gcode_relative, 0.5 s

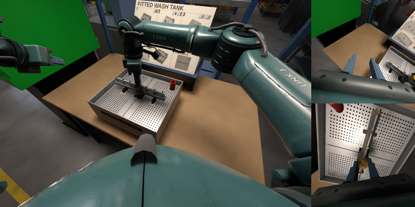R 524 45 197, 0 0 -100, -100 2 0, 26. L 514 337 309, 78 2 -63, 1 -100 -1, 40. Base. Head -4 50. Camera 106 -6 531, 64 -5 -77, -7 -100 0

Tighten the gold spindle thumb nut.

T1 G91 G1 X-0.1 Y-0.7 Z0.0 A0.0 B0.1 C-3.2 S41.8
